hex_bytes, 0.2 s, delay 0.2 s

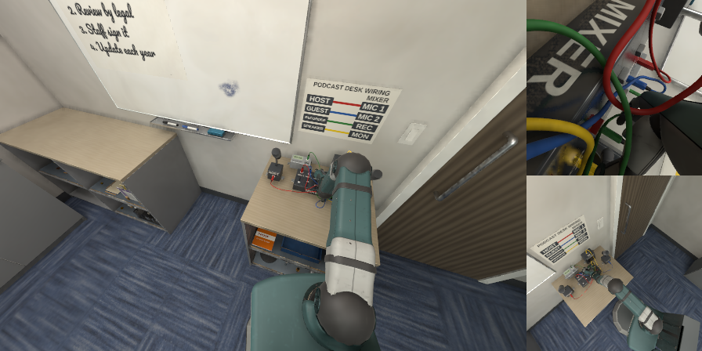R 386 773 718, 76 36 54, -59 5 80, 27, tips 16 18 107, 16 76 107, 6 44 74. Base. Camera 844, 0 74 68, 100 0 0

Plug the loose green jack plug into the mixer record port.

7917F36F67E28297EDB92800800800800800800800800800800800800
